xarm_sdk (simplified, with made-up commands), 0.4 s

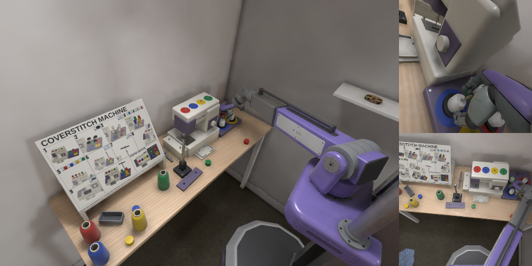R 689 -293 89, -1 0 -100, 89 45 -1, 50, tips 15 15 122, 24 80 124, 6 80 123, -8 31 77, -18 32 69. Base. Camera 203 705 921, 41 -63 -66, -79 -61 8
arm.set_servo_cartesian([688.8, -292.7, 89.4, -179.6, -0.2, 116.9])
arm.set_gripper_position(453)
arm.move_thumb(14.9, 15.2, 122.4)
arm.move_index(24.0, 79.8, 123.6)
arm.move_middle(6.1, 79.9, 123.1)
arm.move_ring(-8.2, 30.8, 76.8)
arm.move_little(-18.0, 31.9, 68.9)
base.move(0.0, 0.0, 0.0)

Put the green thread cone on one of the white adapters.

arm.set_servo_cartesian([682.0, -286.3, 192.3, -180.4, 0.0, 115.2])
arm.set_gripper_position(595)
arm.move_thumb(14.6, 7.0, 122.4)
arm.move_index(24.0, 87.7, 123.6)
arm.move_middle(6.1, 87.7, 123.1)
arm.move_ring(-8.3, 31.7, 77.8)
arm.move_little(-17.9, 32.7, 70.6)
base.move(0.0, 0.1, 0.0)
